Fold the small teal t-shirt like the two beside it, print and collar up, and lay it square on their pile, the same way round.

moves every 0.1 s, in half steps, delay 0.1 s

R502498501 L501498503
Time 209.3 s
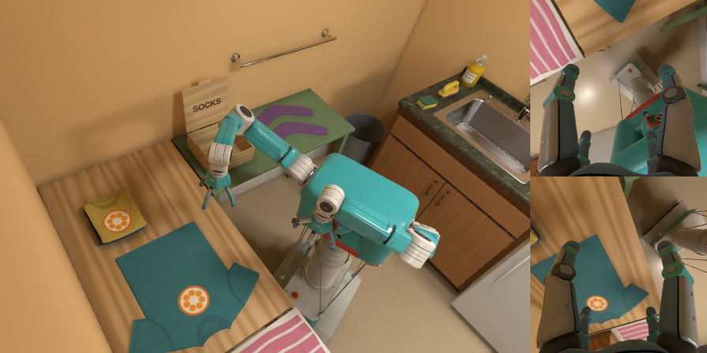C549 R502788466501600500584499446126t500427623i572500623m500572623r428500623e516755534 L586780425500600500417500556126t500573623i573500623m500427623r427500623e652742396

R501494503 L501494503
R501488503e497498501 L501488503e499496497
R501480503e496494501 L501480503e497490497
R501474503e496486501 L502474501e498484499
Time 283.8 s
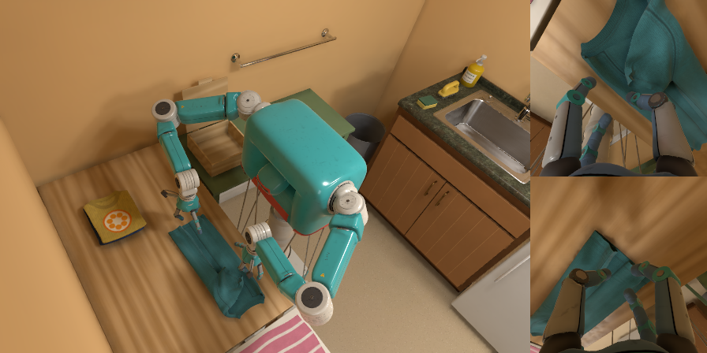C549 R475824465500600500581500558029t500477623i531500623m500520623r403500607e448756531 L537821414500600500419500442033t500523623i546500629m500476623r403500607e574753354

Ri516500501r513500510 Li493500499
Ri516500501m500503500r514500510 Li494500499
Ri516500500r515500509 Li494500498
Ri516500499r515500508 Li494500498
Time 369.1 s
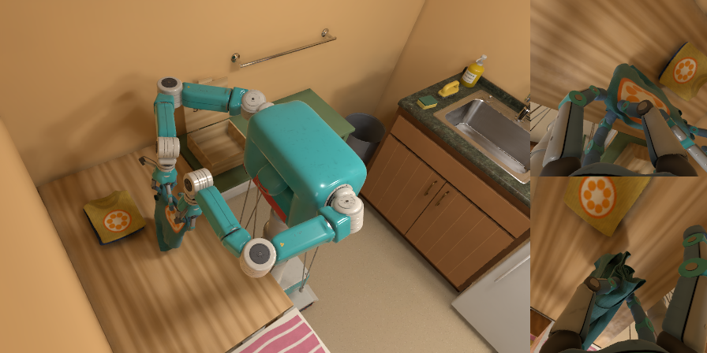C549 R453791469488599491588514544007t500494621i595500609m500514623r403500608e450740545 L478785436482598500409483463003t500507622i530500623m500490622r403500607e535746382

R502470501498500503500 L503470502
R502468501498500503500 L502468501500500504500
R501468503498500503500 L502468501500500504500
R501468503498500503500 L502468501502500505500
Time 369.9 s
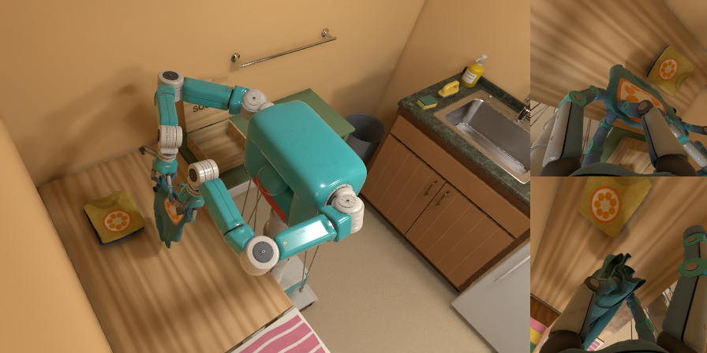C549 R453779469484598489588519544007t500494621i595500609m500514623r403500608e450733546 L478772436474597501410477463003t500507622i530500623m500490622r403500607e535740381

R502480501 L502478501501500503500
R502484501 L502484501
hold
hold
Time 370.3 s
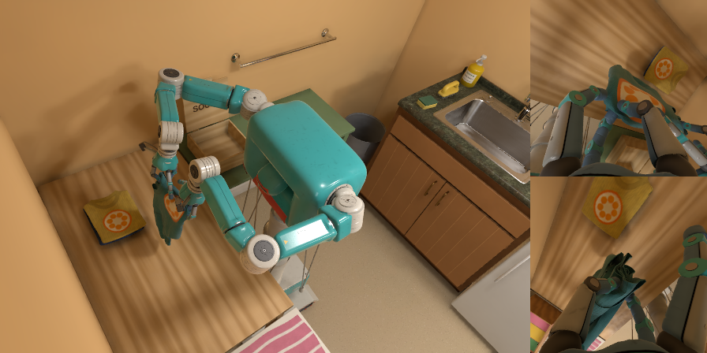C549 R453776469483598488588520544007t500494621i595500609m500514623r403500608e450731546 L478769436473596502410476462003t500507622i530500623m500490622r403500607e535738381

hold
hold
hold
hold
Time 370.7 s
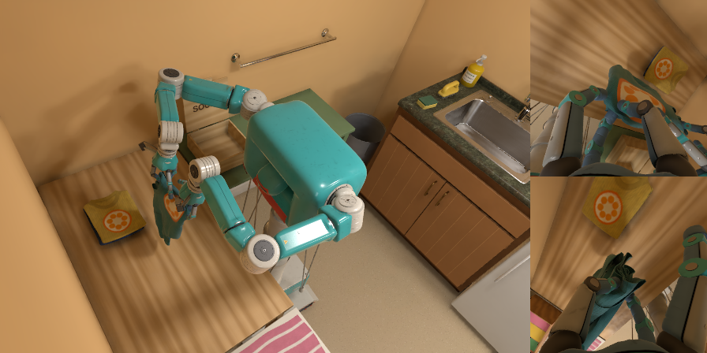C549 R453776469483598488588520544007t500494621i595500609m500514623r403500608e450731546 L478769436473596502410476462003t500507622i530500623m500490622r403500607e535738381

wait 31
B500500499
B502500491
B507500474
R501498503 B511499457
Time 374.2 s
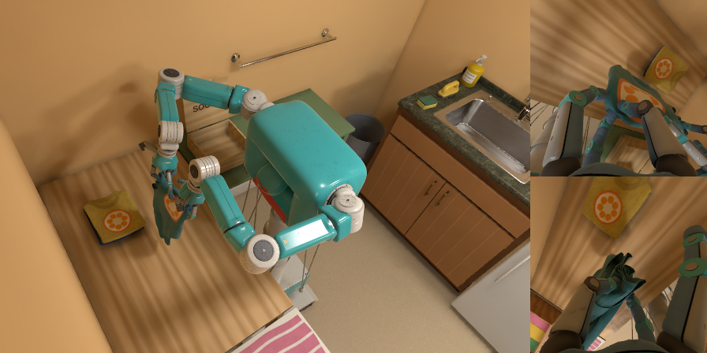C549 R452776470483598489588520542007t500494621i595500609m500514623r403500608e451731549 L477769437473596502410476464003t500507622i530500623m500490622r403500607e531738381

B513498448
R498498504 B513496452
Rm500486493 L500498500 B510494466
B506492487
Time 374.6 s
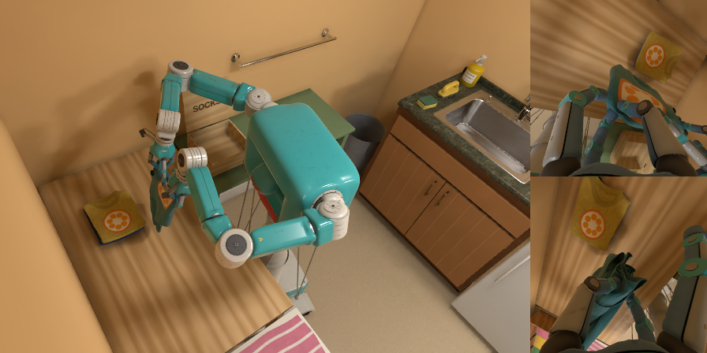C549 R447776486481598492594520528007t500494621i595500609m500514623r403500608e459731563 L466769449474596506405476479003t500507622i530500623m500490622r403500607e511738385

R503498497 L505496498
R505496498499500502500
R504496501
hold
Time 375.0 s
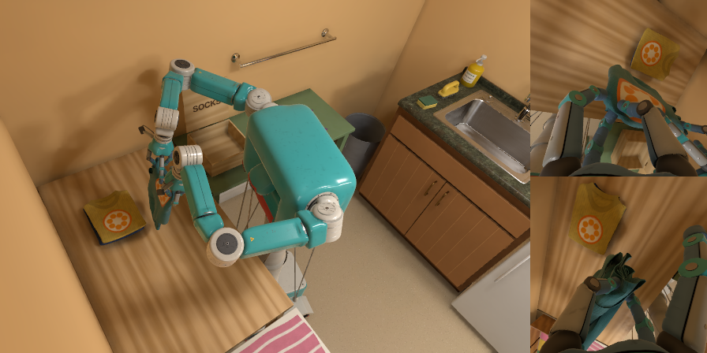C549 R447776485481598491594521527007t500494621i595500609m500514623r403500608e458731562 L465769449474596506405476479003t500507622i530500623m500490622r403500607e511738384

hold
hold
hold
B500500500
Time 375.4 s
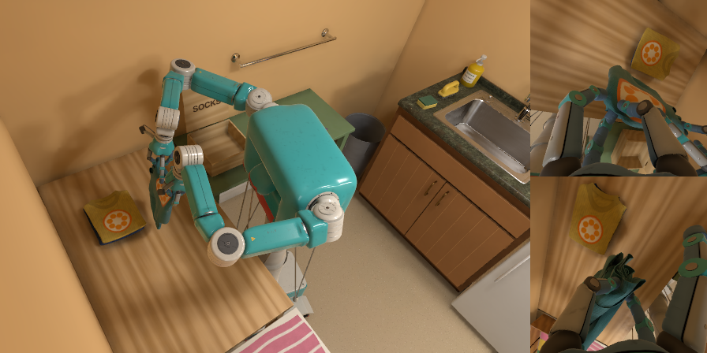C549 R447776486481598491594521527007t500494621i595500609m500514623r403500608e459731563 L465769449474596506405476479003t500507622i530500623m500490622r403500607e512738384

hold
hold
hold
hold
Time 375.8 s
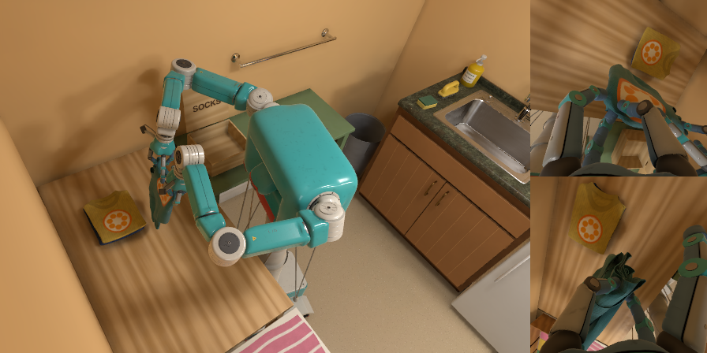C549 R447776486481598491594521527007t500494621i595500609m500514623r403500608e459731563 L466769450474596506405476479003t500507622i530500623m500490622r403500607e512738384

hold
hold
hold
hold
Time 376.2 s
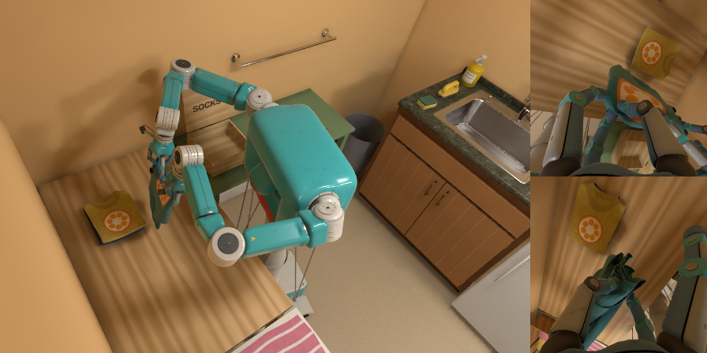C549 R447776486481598491594521527007t500494621i595500609m500514623r403500608e459731563 L466769449474596506405476479003t500507622i530500623m500490622r403500607e512738384

hold
hold
hold
hold
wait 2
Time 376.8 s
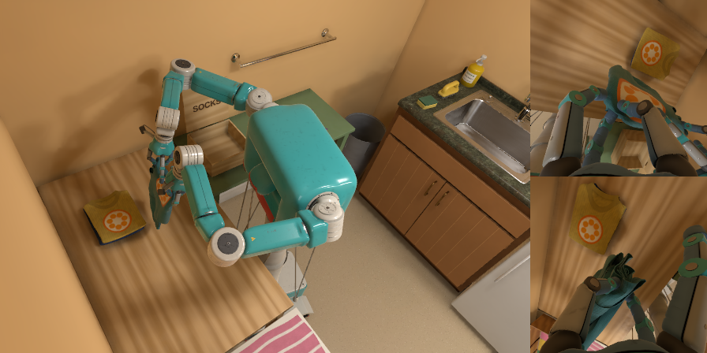C549 R447776486481598491594521527007t500494621i595500609m500514623r403500608e459731563 L466769449474596506405476479003t500507622i530500623m500490622r403500607e512738384

R502496501
L502496501
R502496501e500506500 Le500506500
Re500512500 Le497508501
Re501514498 L502494501e499512502
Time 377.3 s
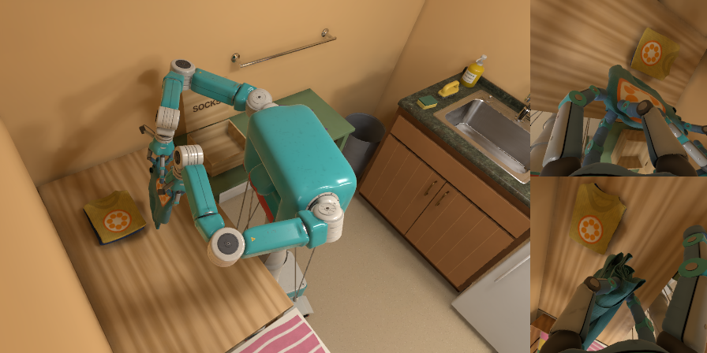C549 R447776486481598491594521527007t500494621i595500609m500514623r403500608e459732562 L466769449474596506405476479003t500507622i530500623m500490622r403500607e511739384

R501494503e501516498 Le497512503
Re501516498 Le496512505
Re499520496 Le497518503
Re499520496 Le496516505
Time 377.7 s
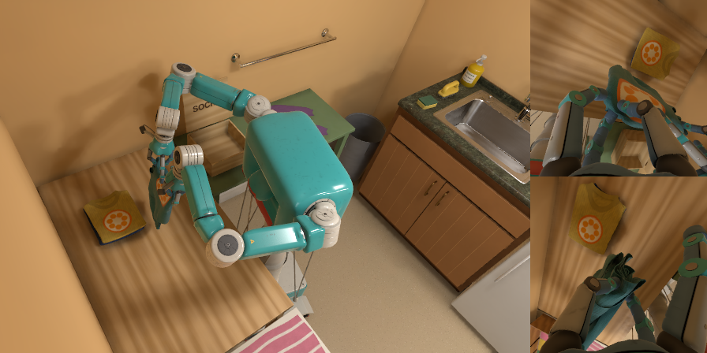C549 R447776486481598491594521527007t500494621i595500609m500514623r403500608e459736562 L465769449474596507405476479003t500507622i530500623m500490622r403500607e511743385

Re499520496 Le496516505
R502498501e499520496 L502498501e499514504
Re499516497 Le499512504
Re499514497 Le499510504
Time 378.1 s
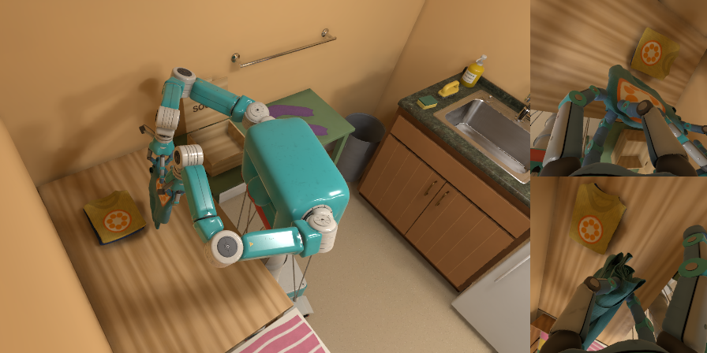C549 R447776486481598491594521527007t500494621i595500609m500514623r403500608e458740561 L465769449474596506405476479003t500507622i530500623m500490622r403500607e510746387

R502498501e501510498 L502498501e498506499
Le501506498
hold
hold
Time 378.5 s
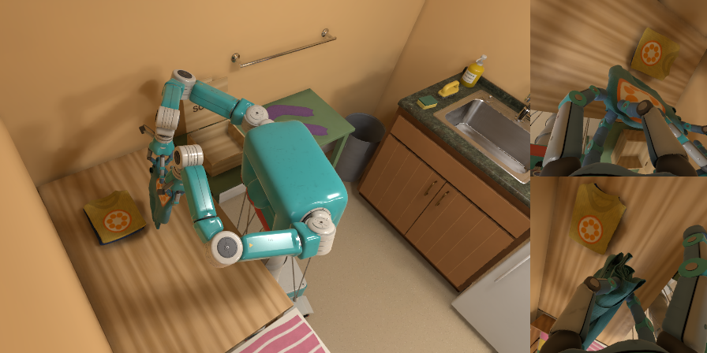C549 R447776486481598491594521527007t500494621i595500609m500514623r403500608e458741561 L465769449474596507405476479003t500507622i530500623m500490622r403500607e510746387

hold
hold
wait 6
R500498506 L501496504
R496498511500498500500 L499496510500498500500e500488506
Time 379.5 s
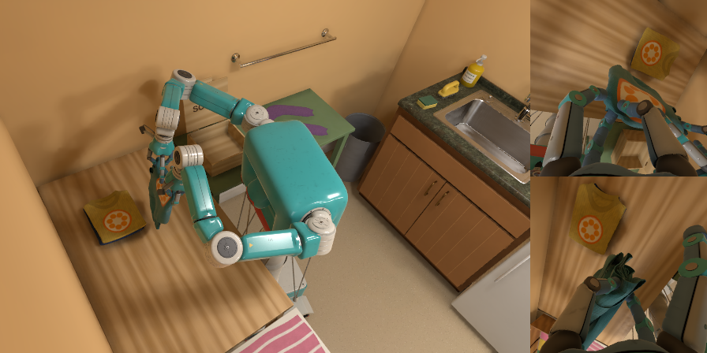C549 R447776486481598491594521527007t500494621i595500609m500514623r403500608e458742561 L465769449474596507405476479003t500507622i530500623m500491622r403500607e510747387

R492498516 L494498517501498503500e499484510
R491496520500496500500 L491498520501498503500e500482511
R486496523500496500500 L488498523501496503500
R482498528500496500500 L484496526503496503500
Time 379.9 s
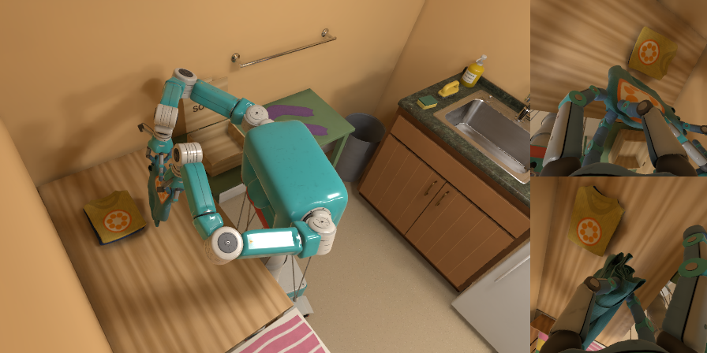C549 R445776489482598491593520529007t500494621i595500609m500514623r403500608e460743565 L463769453473596507406475477003t500507622i530500623m500491622r403500607e510743390

R477498530500494500500 L481496531503496503500
R472500531498494499500 L478498533503494503500
R469498529498494499500 L476498532503494503500
R469498527500492500500 L474498531503494503500
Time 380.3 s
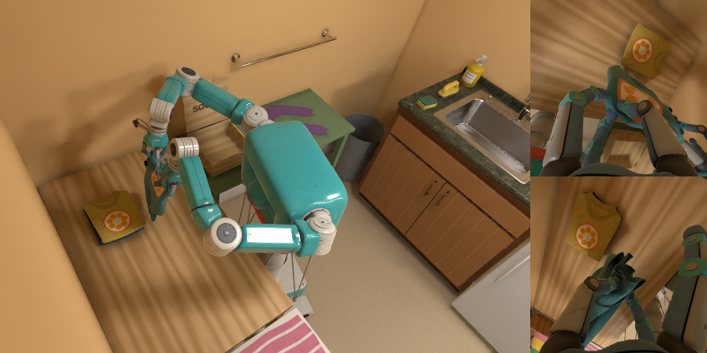C549 R439776496483598489592520533007t500494621i595500609m500514623r403500608e462744570 L458769460471595508407474473003t500507622i530500623m500491622r403500607e508742397

R468500525500492500500 L474498527503494503500
R468500525499494502500 L473498524503494503500
R464500524499494502500 L471500524502494505500
R461502520498492499500 L467502520502494505500
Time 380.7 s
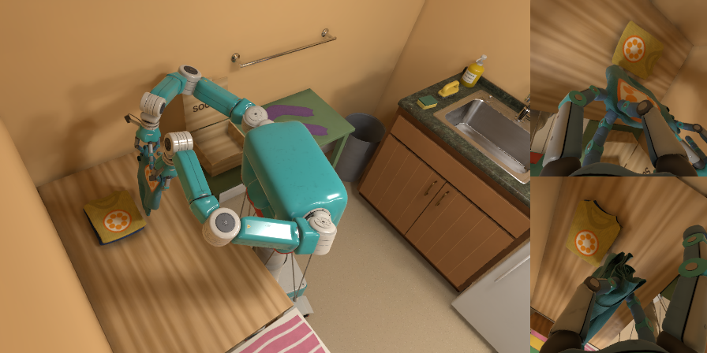C549 R431777501483598488590520538007t500494621i595500609m500514623r403500608e463745573 L452770466469595509409473468003t500507622i530500623m500491622r403500607e507742405

R459504515498490499500 L467504516502494505500
R457506508500490500500 L468506514502494505500
R457508502500490500500 L468506512502494505500
R460508499498492499500 L470504507503494503500
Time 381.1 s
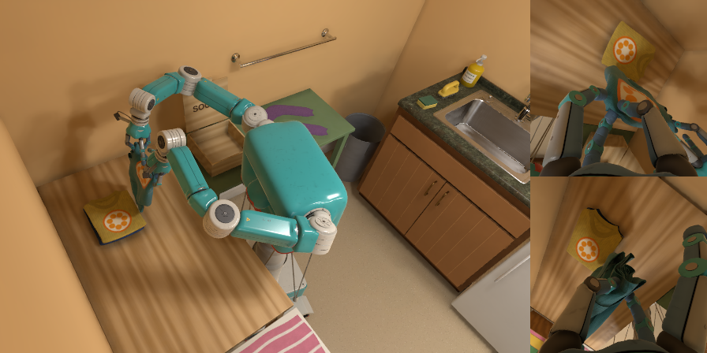C549 R421778503485598486587520544007t500494621i595500609m500514623r403500608e462747572 L444772469465593509412471464003t500507622i530500623m500491622r403500607e507742411

R464506494 L472504501502496505500
R465504490499498502500 L472504495502498507500
R468502483 L472504488501500509500
R469502481 L470502483499500508500
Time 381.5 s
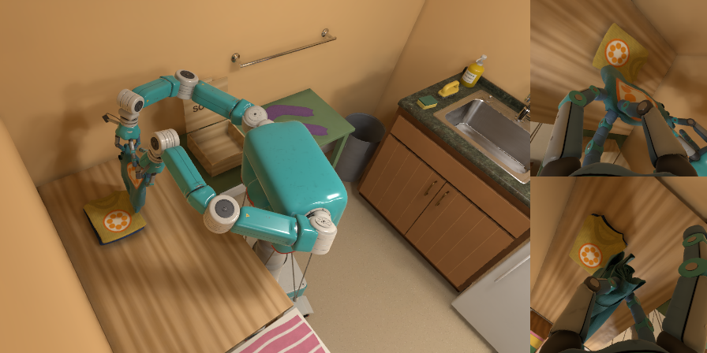C549 R413780502485598485586520547007t500494621i595500609m500514623r403500608e459748567 L437773469462592509414468461003t500507622i530500623m500491622r403500607e507743414

R471502479499500502500 L471502479500500506500
R476502479 L476500479501500504500
R481500481 L480500478501500504500
R486500485499500502500 L485500482501500504500
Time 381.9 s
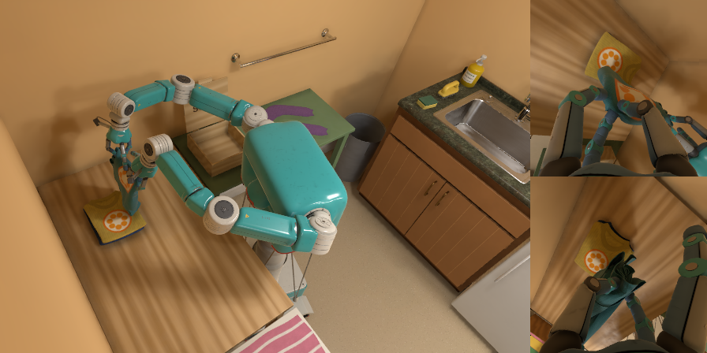C549 R406781497484598485586521547007t500494621i595500609m500514623r403500608e457749560 L431774465458590510415464461003t500507622i530500623m500491622r403500607e507744413

R489500488 L490500486
R493498491 L493498489499500502500
hold
hold
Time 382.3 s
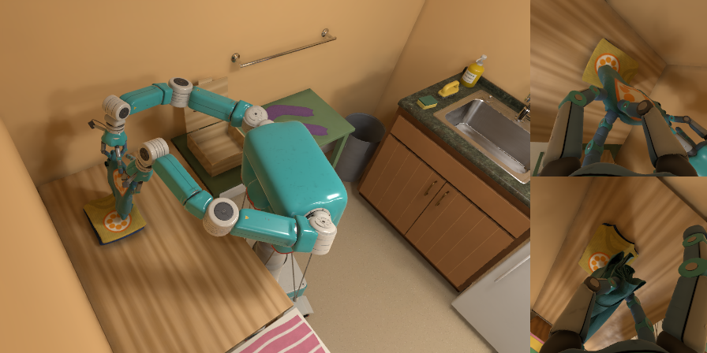C549 R404782494484597484586522547007t500494621i595500609m500514623r403500608e456749557 L428775462456589510416463461003t500507622i530500623m500491622r403500607e507744412

hold
hold
hold
hold
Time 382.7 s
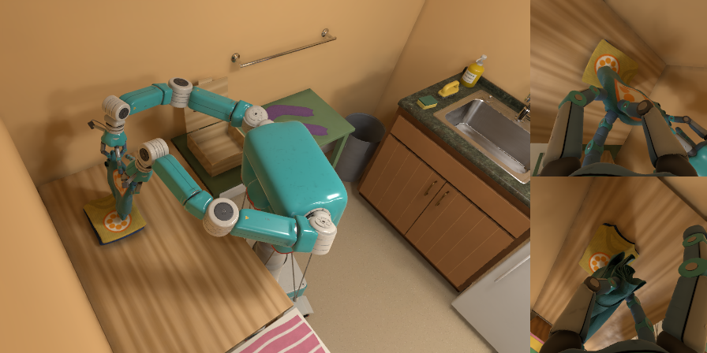C549 R404782494484597484586522547007t500494621i595500609m500514623r403500608e456749557 L428775462456589510416463461003t500507622i530500623m500491622r403500607e507744412

hold
hold
hold
hold
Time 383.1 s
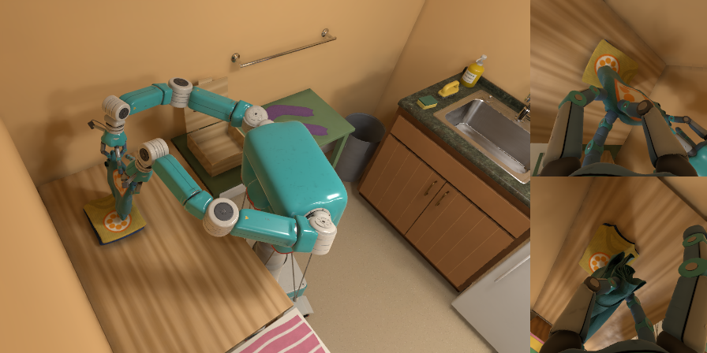C549 R404782494484597484586522547007t500494621i595500609m500514623r403500608e456749557 L428775462456589510416463461003t500507622i530500623m500491622r403500607e507744412

hold
hold
hold
hold
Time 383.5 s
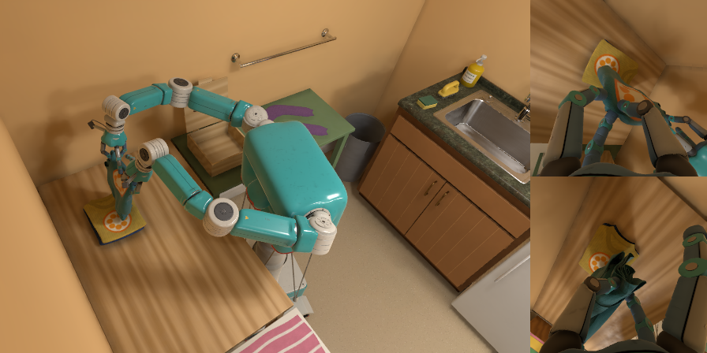C549 R404782494484597484586522547007t500494621i595500609m500514623r403500608e456749557 L428775462456589510416463461003t500507622i530500623m500491622r403500607e507744412

hold
R498500499 L499498497499500502500
R495502496 L495502496
R492506493497500501500 L492506493501498504500
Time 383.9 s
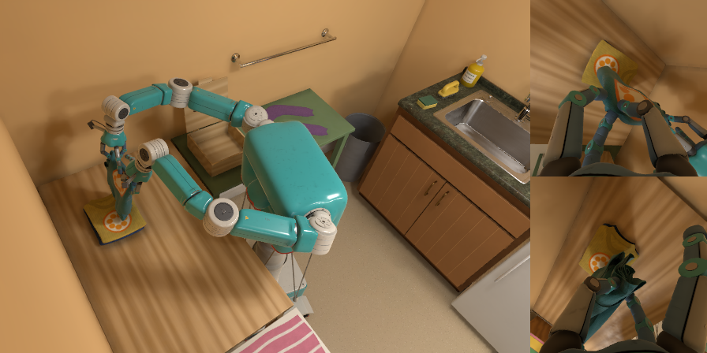C549 R403782494484597484586522547007t500494621i595500609m500514623r403500608e456749557 L427775461455589509416462461003t500507622i530500623m500491622r403500607e506744412

R489508490 L489508490500498506500
R485510488497498501500 L486508487500500506500
R482514485497498503500 L482512485502500507500
R478518484 L481516483501498509500
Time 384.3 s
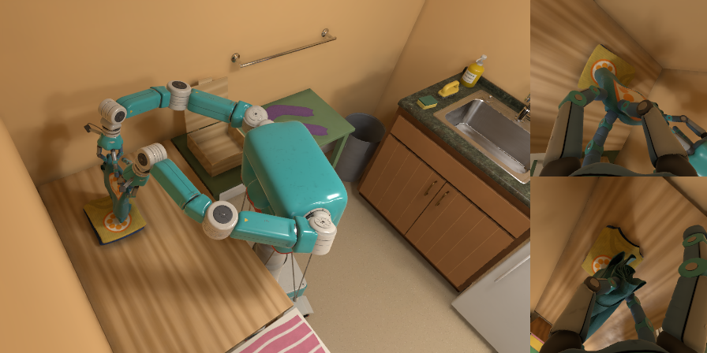C549 R399785491483597482585524547006t500494621i595500609m500514623r403500608e455751554 L424778458451587510418458460003t500507622i530500623m500491622r403500607e506747410

R479520482497498503500 L479518482500498511500
R479518482 L478518484500500511500
R478520484497500503500 L478520484500500511500
R478520484496500505500 L479520482500498511500
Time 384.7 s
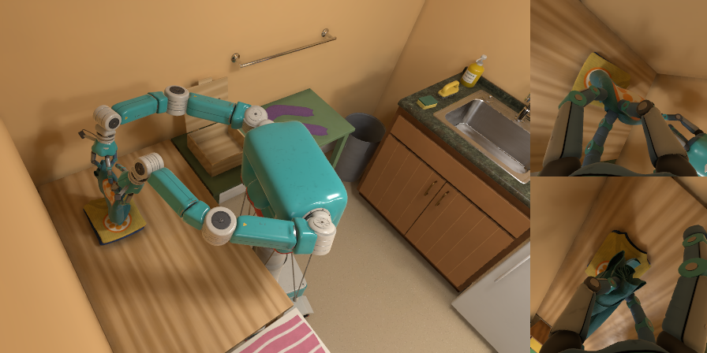C549 R394790487481596480584526547006t500494621i595500609m500514623r403500608e454753548 L418783455444583510422452459003t500507622i530500623m500491622r403500607e506750407

R478522484 L479520482501498509500
R478522484497500503500 L480520485501498509500
R480522485496500505500 L482522485500500511500
R482524485 L482522485500500511500
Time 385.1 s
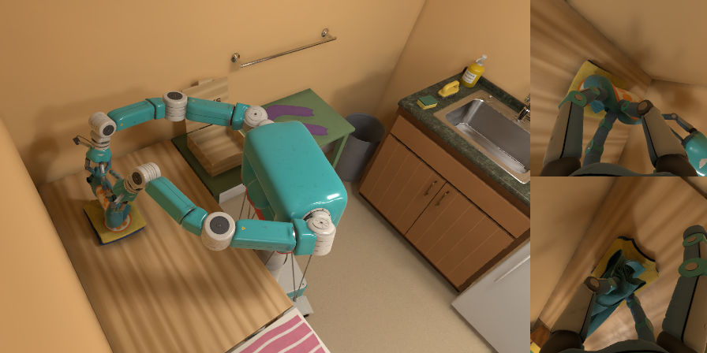C549 R389796483478595478583530546006t500494621i595500609m500514623r403500608e454756543 L413788451439578510426447458003t500507622i530500623m500491622r403500607e506755405

R482524485499500504500 L482520483501498509500
R482524485499500504500 L482522485501498509500
R481524487497500503500 L482522485501500509500
R483522488497500503500 L485522488501500509500
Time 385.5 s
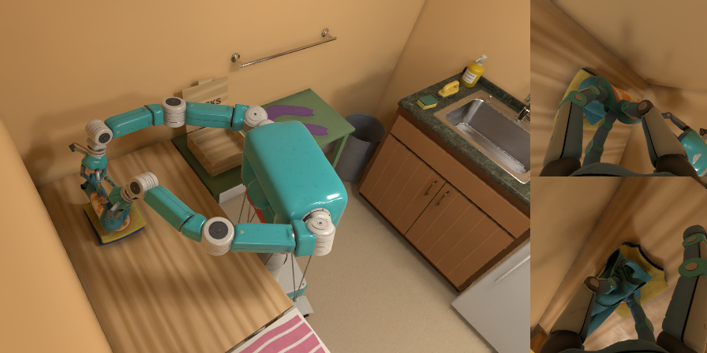C549 R384801480476594476583532546006t500494621i595500609m500514623r403500608e453759537 L408794447434574510430443457003t500507622i530500623m500491622r403500607e506759404

R485520488499500504500 L487520489501498509500
R490518492499500504500 L489516490502500507500
R492514493 L493514491501500504500
R494508494 L495508496501500504500
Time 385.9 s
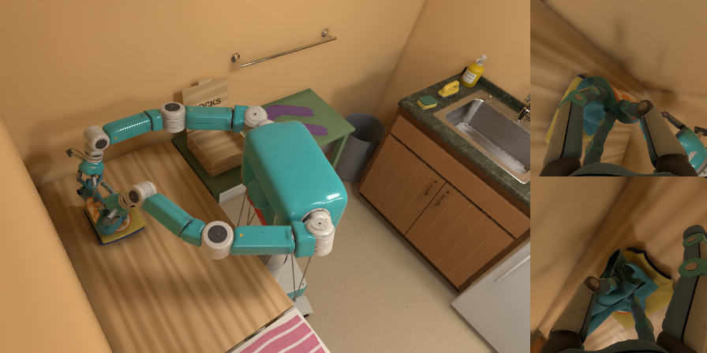C549 R381806478475593475582534546006t500494621i595500609m500514623r403500608e454761533 L405798445430571510433440456003t500507622i530500623m500491622r403500607e506762403

R497504497499500502500 L497504497
R500500500 L499500497
L502498501
hold
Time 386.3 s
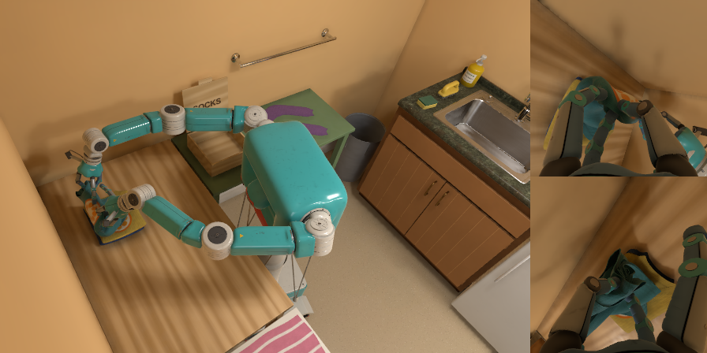C549 R380807477474593475582535546006t500494621i595500609m500514623r403500608e454762532 L405799445429570511434439456003t500507622i530500623m500491622r403500607e506763403

hold
hold
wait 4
R500496500 L501496498499498502500
R497496497497500501500 L499498497499498504500
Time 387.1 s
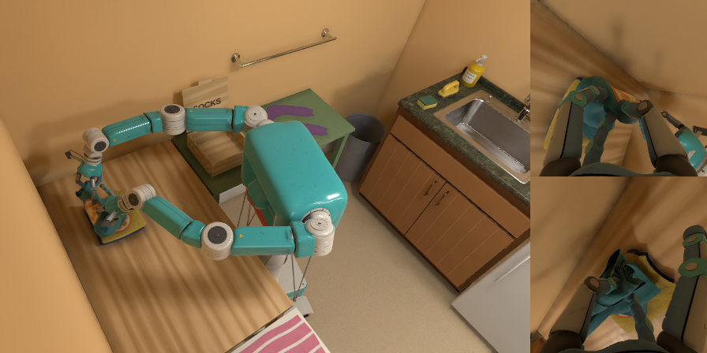C549 R380807477474593475582535546006t500494621i595500609m500514623r403500608e454762532 L404799444429569510434439456003t500507622i530500623m500491622r403500607e506763403

R494498494496500505500 L496498494501500504500
R490498492496500505500 L494498494500500506500
R488498492496500505500 L494498494499500508500
R488498492495500507500 L494498494499500508500
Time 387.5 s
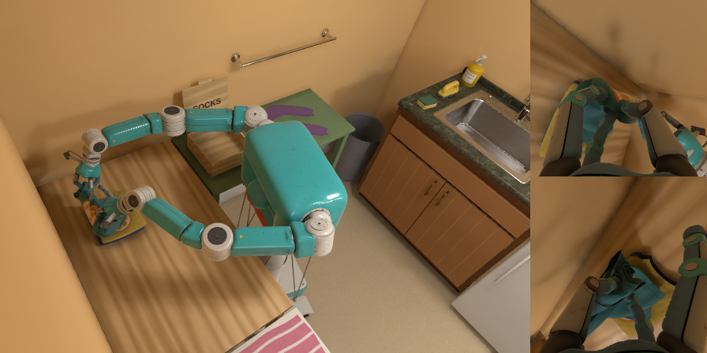C549 R378807475471592472581539545006t500494621i595500609m500514623r403500608e454762530 L403799443426566510437436456003t500507623i530500623m500491622r403500607e506764402

R488498492495500507500 L494498492500500506500
R489498494496502505500 L494500494500500506500
R492496493496500505500 L496500494500498506500
R495498496 L499498496
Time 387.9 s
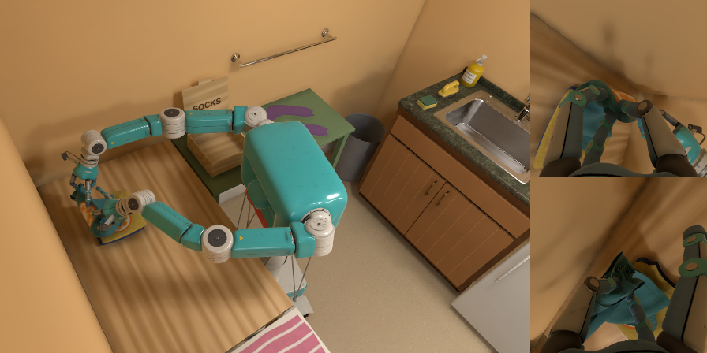C549 R375807473467589470579544543006t500494622i595500609m500514623r403500608e454763528 L401800441422563509441433455003t500507623i530500623m500491622r403500607e506765401

R498498499499500502500 L501496498499500502500
hold
hold
hold
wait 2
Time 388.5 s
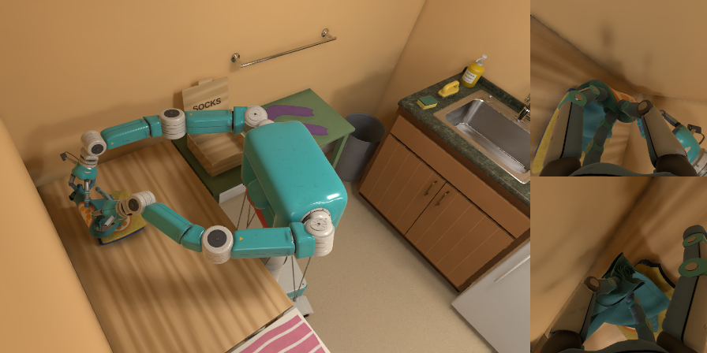C549 R374807473467589469579544543006t500494622i595500609m500514623r403500608e454763527 L401800441422562509441432456003t500507623i530500623m500491622r403500607e506765401

hold
R502492501 L502492501
R500486500 L502488501
R500482500 L502484501
R502480501 L502484501
R502480501 L503484499
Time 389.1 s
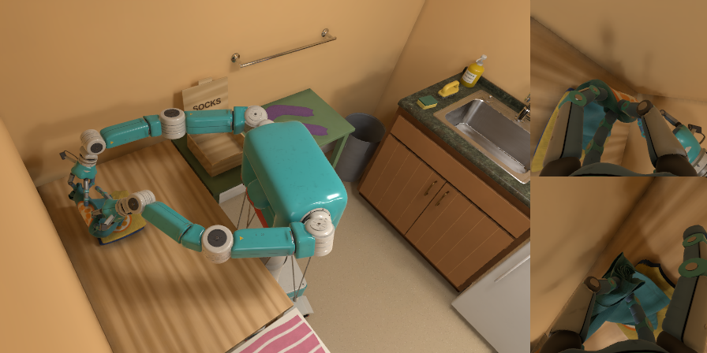C549 R374805473467589469579544543006t500494622i595500609m500514623r403500608e454761526 L401798441422562509441432455003t500507623i530500623m500491622r403500607e506764401

R502484501 L503486499
R504494501 L504494501
R505502504501500498500 L505502504501500498500
R508508507503500497500 L508508507501500496500
